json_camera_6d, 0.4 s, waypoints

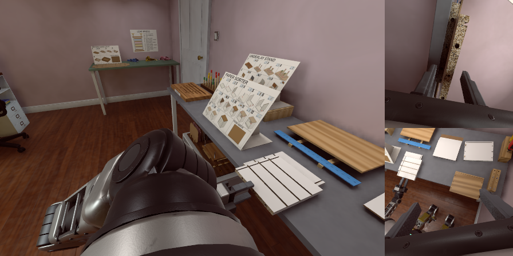R 306 4 -193, 36 49 80, 78 32 -54, 110. L 186 209 549, 93 -19 32, 0 -86 -51, 45. Base. Head 80 31. Camera 1240, 0 -86 -51
{"right": {"position": [0.306, 0.004, -0.193], "rotation": [0.522, -0.811, 0.265, 0.776, 0.321, -0.543], "gripper": 0.110}, "left": {"position": [0.186, 0.209, 0.549], "rotation": [-0.373, -0.472, 0.799, 0.000, -0.861, -0.509], "gripper": 0.045}, "base": [0.000, 0.000, 0.000], "head": [1.388, 0.533]}

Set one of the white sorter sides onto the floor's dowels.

{"right": {"position": [0.306, 0.004, -0.193], "rotation": [0.521, -0.811, 0.265, 0.776, 0.321, -0.543], "gripper": 0.110}, "left": {"position": [0.225, 0.201, 0.562], "rotation": [-0.373, -0.469, 0.800, 0.000, -0.863, -0.506], "gripper": 0.045}, "base": [0.000, 0.000, 0.000], "head": [1.387, 0.533]}
